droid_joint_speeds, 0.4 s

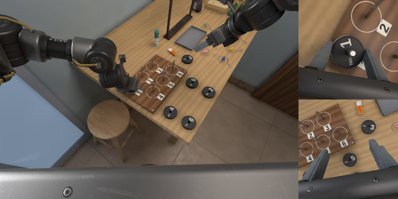R joints 86 47 -73 108 -72 -10 -72, 597 -227 215, 43 36 -83, 64 -77 0, 78. L joints 84 18 -106 110 -63 -39 -25, 535 73 40, 47 -17 -87, -34 -94 0, 59. Torso joints 722. Camera 119 -2 602, 51 -1 -86, -2 -100 0

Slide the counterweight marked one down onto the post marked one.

[0.00, 0.00, 0.00, 0.00, 0.00, 0.00, 0.00, 0.30, -0.01, 0.00, 0.00, -0.02, 0.02, 0.00, -0.02, 0.56, 0.000]
